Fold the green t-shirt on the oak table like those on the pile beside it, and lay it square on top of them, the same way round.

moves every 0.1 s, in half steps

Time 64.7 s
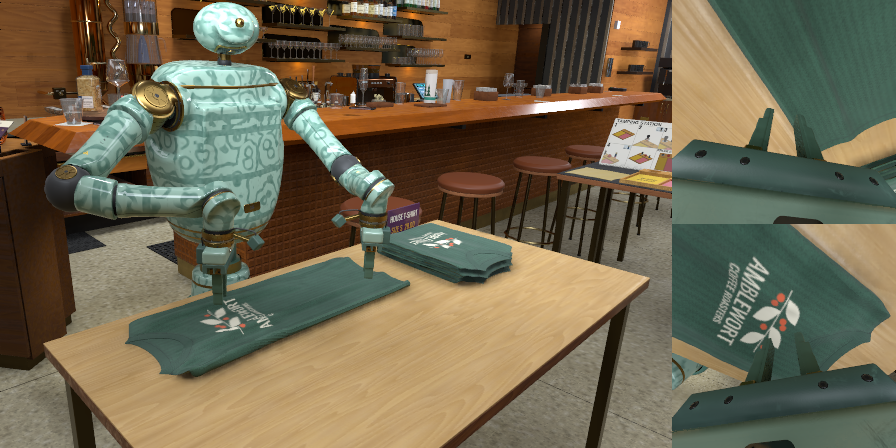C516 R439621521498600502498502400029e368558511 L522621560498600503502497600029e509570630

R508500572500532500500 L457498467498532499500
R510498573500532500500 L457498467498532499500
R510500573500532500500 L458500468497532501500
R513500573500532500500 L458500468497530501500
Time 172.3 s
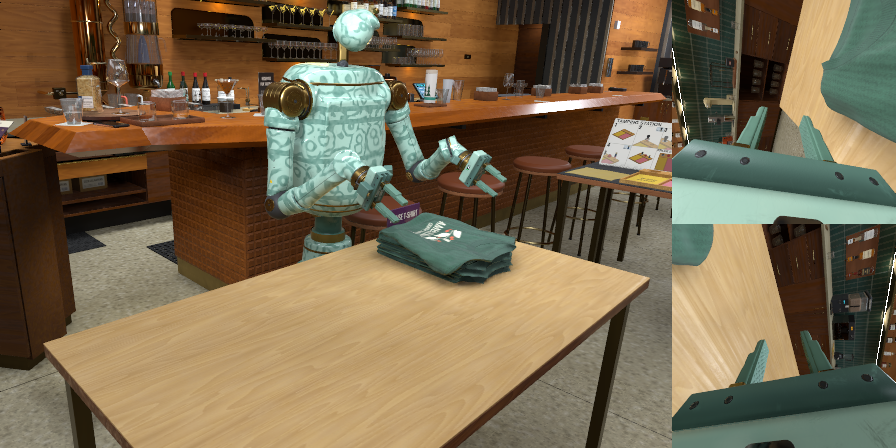C516 R542586577562543434529410468046e458601648 L629586659562543434471590531046e580595758

B499501500
B498502500
B496504500
B494505500
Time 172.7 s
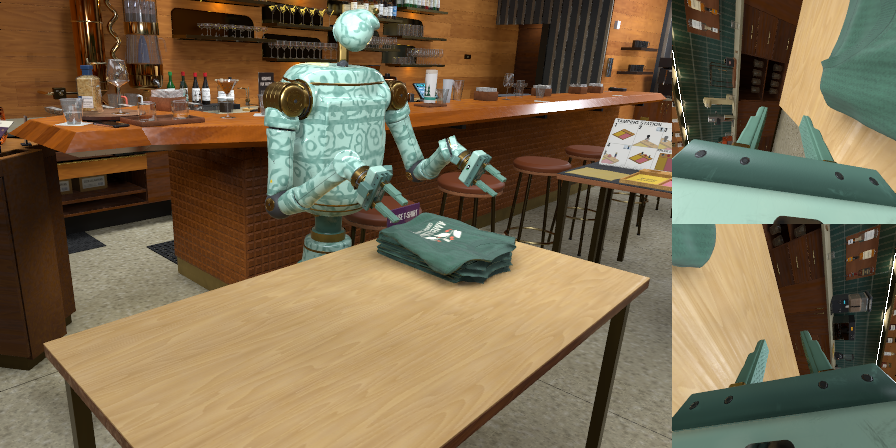C516 R542586579562543434529410468046e459601649 L630586661562543434471590531046e580595759

B493506500
B493507500
B493507500
R500500500 B494506500
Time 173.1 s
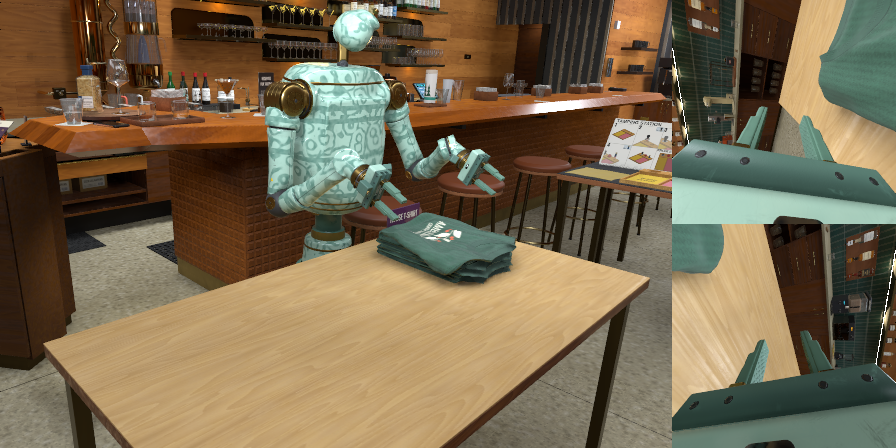C516 R542586583562543434529410468046e458601653 L630586665562543434470590531046e580595764

B495505500
B496504500
B497503500
hold
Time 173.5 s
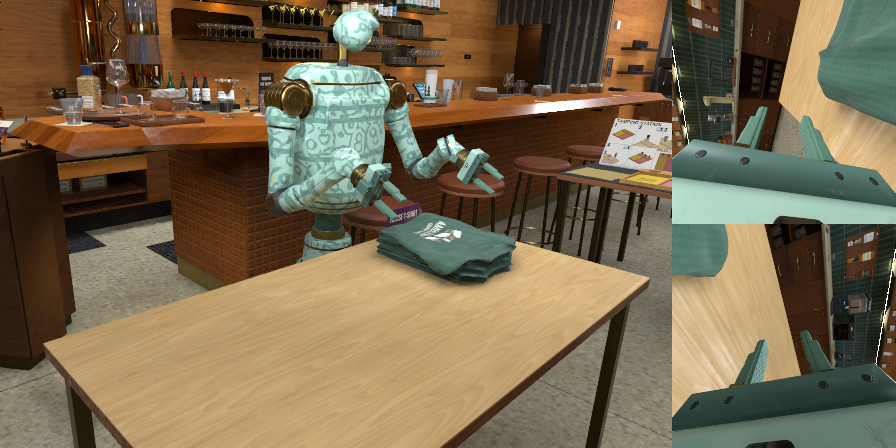C516 R542586585562543434529410468046e458601656 L630586667562543434471590531046e580595766

hold
hold
B499500500
B499501500
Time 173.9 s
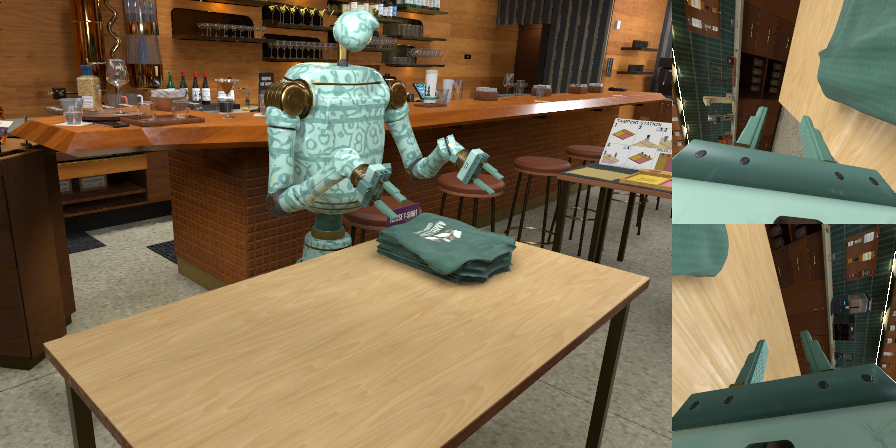C516 R542586585562543434529410468046e458601656 L629586667562543434470590531046e580595766

B499501500
B499502500
B498502500
B498502500
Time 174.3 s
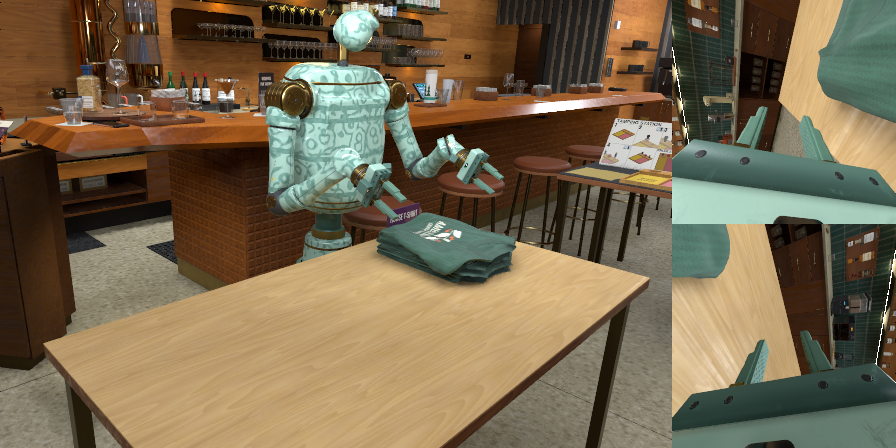C516 R542586586562543434529410468046e458601657 L630586668562543434470590531046e580595767

B497502500
B497502500
B497502500
B498503500
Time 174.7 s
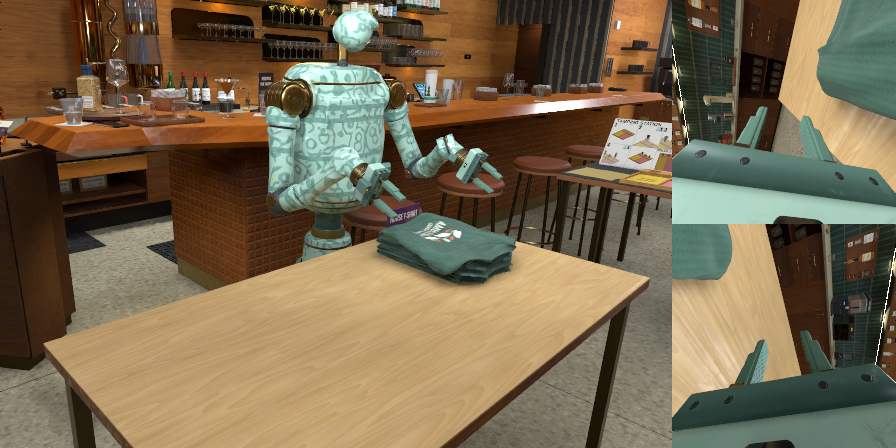C516 R542586588562543434529410468046e458601658 L629586670562543434471590531046e580595769

B497503500
B497503500
B497503500
B497504500
